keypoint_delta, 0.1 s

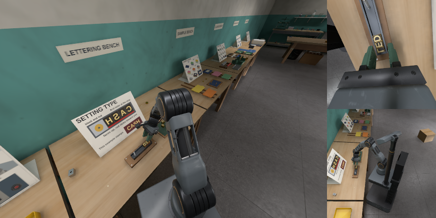R -112 635 436, -36 87 -32, -67 0 74, 31. Base. Camera 731, 0 66 75, 100 0 0

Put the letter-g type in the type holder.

R535501537483500508495501518 B500500500
